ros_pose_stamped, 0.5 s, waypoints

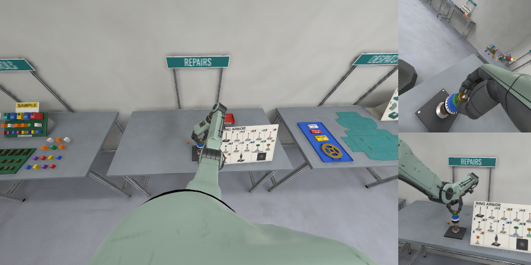R 624 -207 190, 0 0 -100, 3 100 0, 24, tips 20 34 148, 31 77 150, 8 77 149, -14 51 68. Base. Head -18 51. Camera 102 -24 954, 60 -20 -78, -31 -95 0
pose: {position: {x: 0.6238, y: -0.2070, z: 0.1903}, orientation: {x: 0.015, y: 1.000, z: -0.002, w: 0.000}}
gripper: {position: 0.0239}
thumb: {thumb_x: 0.0203, thumb_y: 0.0339, thumb_z: 0.1485}
index: {index_x: 0.0309, index_y: 0.0770, index_z: 0.1499}
middle: {middle_x: 0.0082, middle_y: 0.0767, middle_z: 0.1493}
ring: {ring_x: -0.0137, ring_y: 0.0513, ring_z: 0.0676}
base: {forward: 0.0000, left: 0.0000, turn_left: 0.000}
head: {pan: -0.317, tilt: 0.890}

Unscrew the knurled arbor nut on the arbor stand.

pose: {position: {x: 0.6243, y: -0.2067, z: 0.1898}, orientation: {x: 0.356, y: 0.934, z: 0.001, w: -0.002}}
gripper: {position: 0.0336}
thumb: {thumb_x: 0.0206, thumb_y: 0.0289, thumb_z: 0.1485}
index: {index_x: 0.0304, index_y: 0.0823, index_z: 0.1498}
middle: {middle_x: 0.0082, middle_y: 0.0818, middle_z: 0.1493}
ring: {ring_x: -0.0137, ring_y: 0.0503, ring_z: 0.0695}
base: {forward: 0.0004, left: 0.0000, turn_left: 0.000}
